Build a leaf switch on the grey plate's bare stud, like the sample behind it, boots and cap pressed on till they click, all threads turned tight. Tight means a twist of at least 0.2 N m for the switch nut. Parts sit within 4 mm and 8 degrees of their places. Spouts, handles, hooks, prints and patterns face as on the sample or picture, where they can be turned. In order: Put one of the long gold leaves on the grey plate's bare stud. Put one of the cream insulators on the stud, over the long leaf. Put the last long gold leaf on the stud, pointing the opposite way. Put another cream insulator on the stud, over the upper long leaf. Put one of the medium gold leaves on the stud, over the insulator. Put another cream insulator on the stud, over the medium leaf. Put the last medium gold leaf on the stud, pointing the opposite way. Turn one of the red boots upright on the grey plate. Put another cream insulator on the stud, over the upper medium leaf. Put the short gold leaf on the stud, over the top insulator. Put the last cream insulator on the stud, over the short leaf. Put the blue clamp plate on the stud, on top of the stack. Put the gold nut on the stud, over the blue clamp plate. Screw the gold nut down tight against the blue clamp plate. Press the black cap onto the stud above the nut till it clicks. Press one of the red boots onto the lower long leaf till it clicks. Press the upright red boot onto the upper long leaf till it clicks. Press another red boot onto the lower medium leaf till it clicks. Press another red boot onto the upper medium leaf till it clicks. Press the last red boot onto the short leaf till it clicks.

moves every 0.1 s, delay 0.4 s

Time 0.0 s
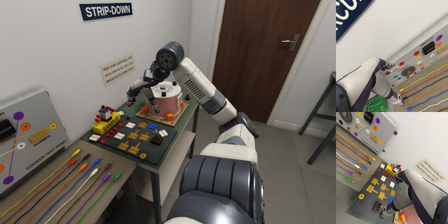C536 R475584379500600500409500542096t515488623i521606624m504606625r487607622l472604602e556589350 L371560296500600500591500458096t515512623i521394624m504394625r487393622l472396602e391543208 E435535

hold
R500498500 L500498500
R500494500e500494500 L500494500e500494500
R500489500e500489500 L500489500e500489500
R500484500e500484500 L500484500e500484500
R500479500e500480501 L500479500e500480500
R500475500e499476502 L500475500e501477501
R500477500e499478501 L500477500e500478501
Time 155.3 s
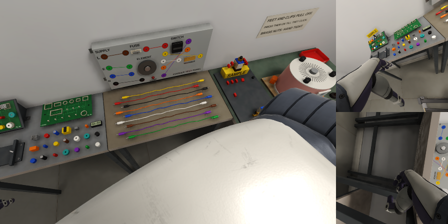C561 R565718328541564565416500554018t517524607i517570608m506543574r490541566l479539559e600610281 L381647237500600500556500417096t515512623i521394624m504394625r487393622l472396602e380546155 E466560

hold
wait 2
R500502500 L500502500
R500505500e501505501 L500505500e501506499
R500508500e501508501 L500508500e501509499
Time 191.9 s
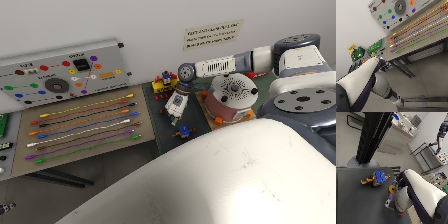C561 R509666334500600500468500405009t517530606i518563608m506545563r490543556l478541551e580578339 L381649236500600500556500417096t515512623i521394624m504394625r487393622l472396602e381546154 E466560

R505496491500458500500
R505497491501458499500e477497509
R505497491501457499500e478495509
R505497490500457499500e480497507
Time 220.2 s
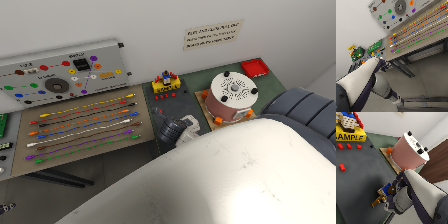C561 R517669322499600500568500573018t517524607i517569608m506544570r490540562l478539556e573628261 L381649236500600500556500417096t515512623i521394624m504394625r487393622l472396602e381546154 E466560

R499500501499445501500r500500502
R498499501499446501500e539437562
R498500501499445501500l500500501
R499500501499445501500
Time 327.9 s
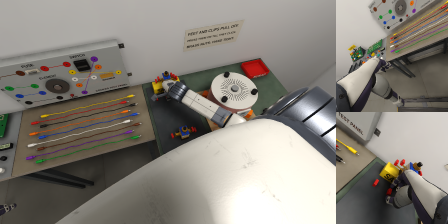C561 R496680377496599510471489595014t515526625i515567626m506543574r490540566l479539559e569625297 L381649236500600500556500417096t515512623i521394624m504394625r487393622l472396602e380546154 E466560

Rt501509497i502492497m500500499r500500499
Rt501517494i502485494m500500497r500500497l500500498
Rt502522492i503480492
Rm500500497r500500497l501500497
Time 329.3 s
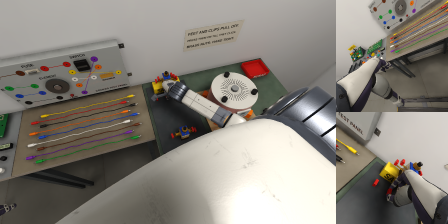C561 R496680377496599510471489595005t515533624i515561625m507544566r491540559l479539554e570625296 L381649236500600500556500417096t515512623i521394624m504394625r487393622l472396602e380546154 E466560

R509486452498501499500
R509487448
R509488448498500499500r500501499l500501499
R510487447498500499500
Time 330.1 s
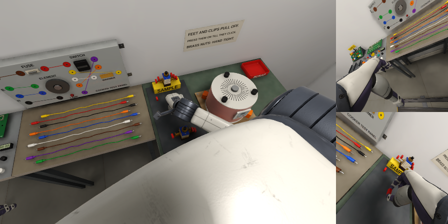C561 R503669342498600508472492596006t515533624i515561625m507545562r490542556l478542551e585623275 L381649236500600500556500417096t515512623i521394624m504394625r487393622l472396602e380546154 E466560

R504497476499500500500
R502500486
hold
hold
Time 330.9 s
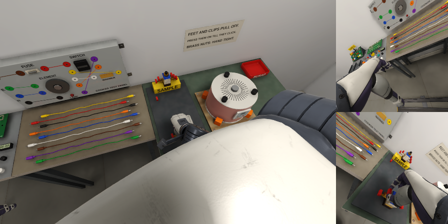C561 R507665320499600505472494596006t515533624i515561625m507545562r490542556l478542551e591618259 L381649236500600500556500417096t515512623i521394624m504394625r487393622l472396602e380546154 E466560

R500504499
R500505499499500502500
R500504499499499502500
R500504500
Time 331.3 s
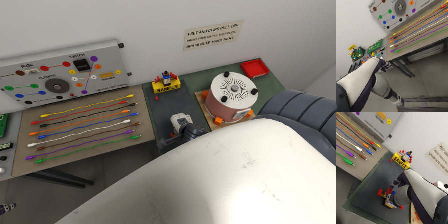C561 R507665320498600504472495596006t515533624i515561625m507545562r490542556l478542551e591618260 L381649236500600500556500417096t515512623i521394624m504394625r487393622l472396602e380546154 E466560

R500505500
R499505500
R499505500
R500504500
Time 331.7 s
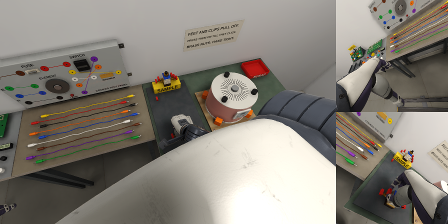C561 R507667319496600504471496596006t515533624i515561625m507545562r490542556l478542551e592617260 L381649236500600500556500417096t515512623i521394624m504394625r487393622l472396602e380546154 E466560

R500504500
R501505500
R500505500
R500503500
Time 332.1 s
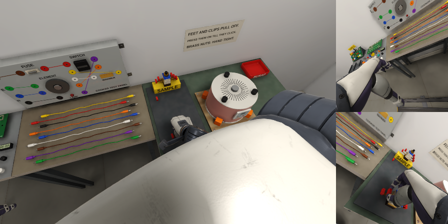C561 R507669319496600503471496596006t515533624i515561625m507545562r490542556l478542551e592617259 L381649236500600500556500417096t515512623i521394624m504394625r487393622l472396602e380546154 E466560

hold
hold
Rt504533485i506469485m500500501r500501501l501499501
Rt507547470i510456470
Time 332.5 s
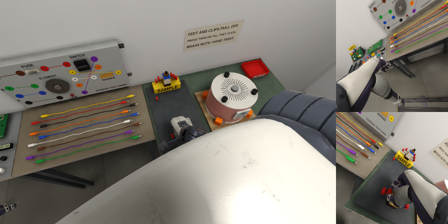C561 R507670319496600504472495596005t515533624i515561625m507545562r490542556l478542551e592618259 L381649236500600500556500417096t515512623i521394624m504394625r487393622l472396602e380546155 E466560

R501503500t508550467i511453466r500501500
R501505500i511453466
R501507501t508546470i512451465l500501499
R501508501i512449465
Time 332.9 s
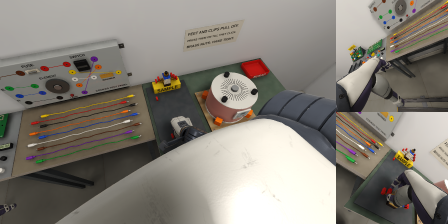C561 R507670319496600504472495596004t515534624i516561625m507545563r490543557l479541551e592618259 L381649236500600500556500417096t515512623i521394624m504394625r487393622l472396602e380546154 E466560

R502510501m500500499
R502512501
R503513501t508545470i512449467
R503514501
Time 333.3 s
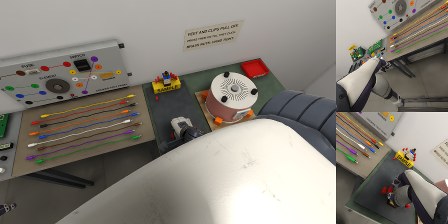C561 R507671319496600504471495596002t515538623i515565625m507545563r490543556l478542551e592617259 L381649236500600500556500417096t515512623i521394624m504394625r487393622l472396602e380546155 E466560

R503514501
R503514501498501500500
R502512502
R502508502
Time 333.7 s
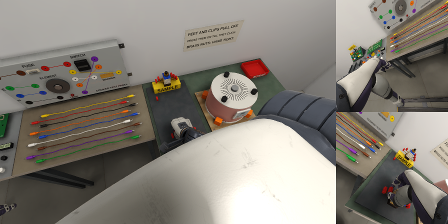C561 R507672319495600505471494596002t515539622i515565625m507545562r490543556l478542551e592617259 L381649236500600500556500417096t515512623i521394624m504394625r487393622l472396602e380546155 E466560

R501505503
R501501503
R500500503
R500501503
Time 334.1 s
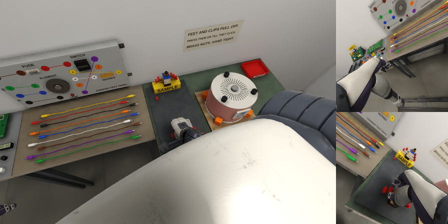C561 R507672319496600504471495596002t516539622i515565625m507545562r490543556l478542551e592617259 L381649236500600500556500417096t515512623i521394624m504394625r487393622l472396602e380546155 E466560

hold
hold
R500500501
hold
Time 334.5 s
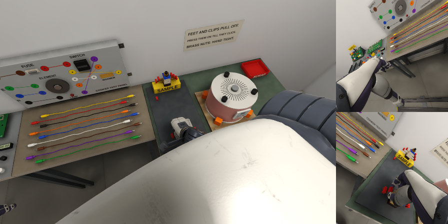C561 R507671319496600503472496596002t516539622i515565625m507545562r490543556l478542551e591618259 L381649236500600500556500417096t515512623i521394624m504394625r487393622l472396602e380546155 E466560

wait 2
Rt504529485i507464484
Rt501505499i501493499
Rt500498500i500502500
Rt500498499i500505500
R500502500t500498499i500505500
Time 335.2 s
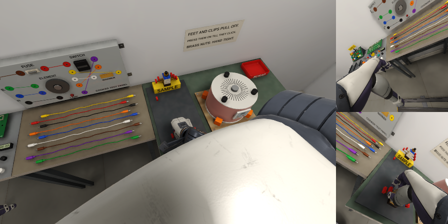C561 R507671319496600503472496596002t516539622i515566625m507545562r490543556l478542551e592617258 L381649236500600500556500417096t515512623i521394624m504394625r487393622l472396602e380546155 E466560

hold
R500498501i500498500
R500491502i500495500
R498483507t500494502i501500500m499499512r500497510l501497509
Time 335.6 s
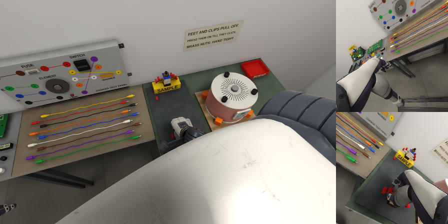C561 R507671319496600503472496596007t515535623i515569625m507545562r490543556l478542551e592617258 L381649236500600500556500417096t515512623i521394624m504394625r487393622l472396602e380546154 E466560

R494477517t500492502i500499500m499499508r500498507l501498506
R488479529501500500500m500499506
R481494542502500499500t500497500m500500502r500500502l500500502
R477507552502500499500e471518539
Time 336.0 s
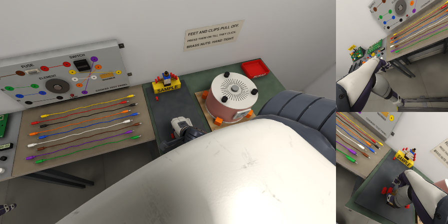C561 R507669319496600503472496596008t515533623i515567625m507545563r490543557l478542551e591618259 L381649236500600500556500417096t515512623i521394624m504394625r487393622l472396602e380546154 E466560

R476513555502500500500m500500502e470514540
R477513555503500500500m500500502r500500501l500499501e469511538
R477513554e467508535
R477513552502500500500m500501502l500500501e467505533
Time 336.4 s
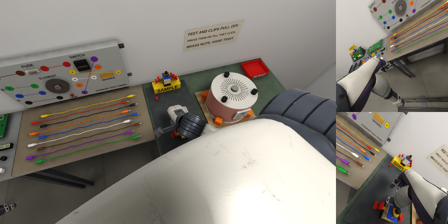C561 R500664334496600505472494596015t515526624i515568625m506543571r490541564l479540558e582624273 L381649236500600500556500417096t515512623i521394624m504394625r487393622l472396602e380546154 E466560

R478512548503500500500e469503530
R482512540e474501525
R488510528
R493507516501501500500
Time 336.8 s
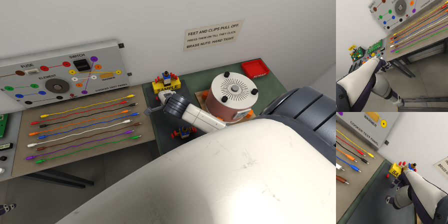C561 R490669357497600507472492596014t515526624i515568625m506543573r490541565l479539559e568628288 L381649236500600500556500417096t515512623i521394624m504394625r487393622l472396602e380546154 E466560

R497504507
hold
hold
R500504499500498500500
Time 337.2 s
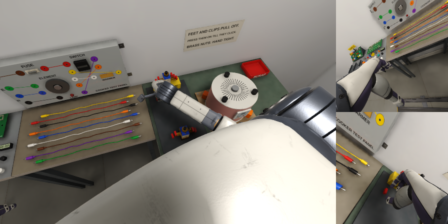C561 R484674373497600509472490595015t515526624i515567625m506544574r490541566l479539560e560628296 L381649235500600500556500417096t515512623i521394624m504394625r487393622l472396602e381546154 E466560

R500508498
R501510498500498500500
R500510499
R500508500
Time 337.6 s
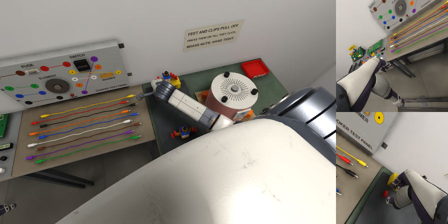C561 R483674374497599510472489596015t515526624i515567625m506544574r490541566l479539560e559628297 L381649236500600500556500417096t515512623i521394624m504394625r487393622l472396602e380546154 E466560

R500506500
R500504500
R500503500
R500502500
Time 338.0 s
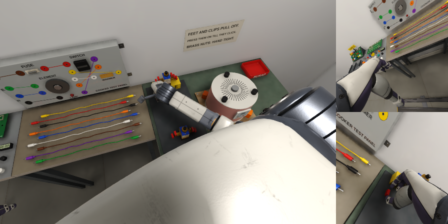C561 R483679373497599510470490595015t515526624i515567625m506544574r490541566l479539560e559628296 L381649236500600500556500417096t515512623i521394624m504394625r487393622l472396602e380546154 E466560

hold
hold
Rt500504500i500496500
hold
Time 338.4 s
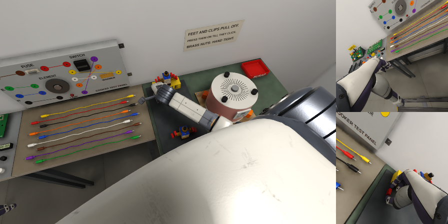C561 R483680373497599510470490595015t515526624i515567625m506544574r490541566l479539560e559628296 L381649236500600500556500417096t515512623i521394624m504394625r487393622l472396602e380546154 E466560

Ri500496500
Rt500503500i500496500
Rt500503500i501496500
Rt500503500i500498500
Rt500505498i501494498m500500499l500500499
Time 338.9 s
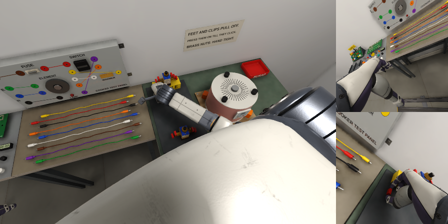C561 R483680373497599510470490595010t515529624i515564625m506544575r490541566l479539560e559628296 L381649236500600500556500417096t515512623i521394624m504394625r487393622l472396602e380546154 E466560

Rt501512496i502487495m500500497r500500497l500500497
Rt502519494i503481493l501500497
Ri503483494m500500497
Rt502519494m500500497r500500497l501501498
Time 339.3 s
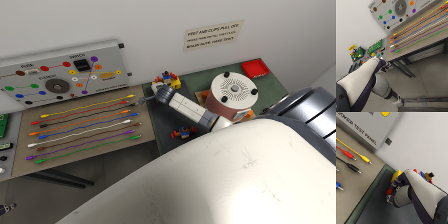C561 R483680373497599510470490595007t515531624i515562625m506544574r490541566l479539560e559628296 L381649236500600500556500417096t515512623i521394624m504394625r487393622l472396602e380546154 E466560

Ri503483494m500500497l500500498
Rm500500497r499500497l500500498
R501499499m500500497r499500497l500500498
R504495494
